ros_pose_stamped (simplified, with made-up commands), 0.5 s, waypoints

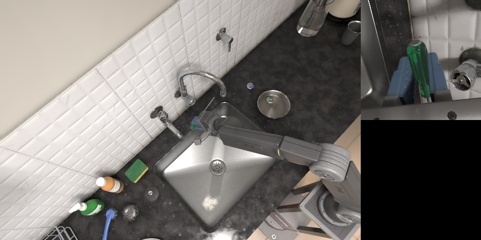R 592 149 1024, 73 27 -62, 63 8 77, 20. Camera 290 356 1914, 37 -17 -91, -67 -73 -14
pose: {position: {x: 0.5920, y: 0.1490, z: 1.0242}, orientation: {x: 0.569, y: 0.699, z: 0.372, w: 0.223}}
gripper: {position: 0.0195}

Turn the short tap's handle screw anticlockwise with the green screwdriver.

pose: {position: {x: 0.6118, y: 0.2110, z: 1.1553}, orientation: {x: 0.489, y: 0.568, z: 0.550, w: 0.370}}
gripper: {position: 0.0004}
